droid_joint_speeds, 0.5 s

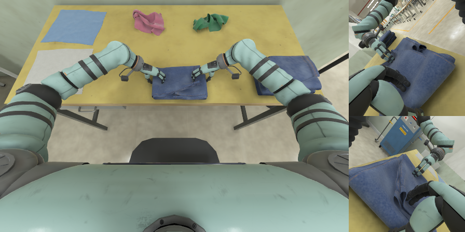R joints 46 46 -41 86 120 -76 -41, 493 -135 821, 0 17 -99, 0 99 17, 58, tips 13 5 104, 18 76 105, 3 76 105. L joints 53 46 -53 90 115 -66 -35, 483 91 817, 0 -12 -99, 0 99 -12, 45, tips 13 -11 104, 17 -69 105, 4 -69 105. Torso joints 230. Base. Head 0 63. Camera 124 0 1326, 32 0 -95, 0 -100 0

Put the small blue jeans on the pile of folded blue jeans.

[-0.03, -0.04, 0.04, -0.02, 0.03, 0.03, -0.06, 0.60, 0.000, 0.012, 0.000, 0.000, -0.015, -0.001, 0.000, -0.014, -0.001, -0.03, -0.03, 0.04, -0.03, 0.05, 0.01, -0.08, 0.61, 0.000, -0.009, 0.000, 0.000, 0.018, 0.000, -0.001, 0.013, -0.001, 0.000, 0.000, 0.000, 0.000, 0.00, 0.00]
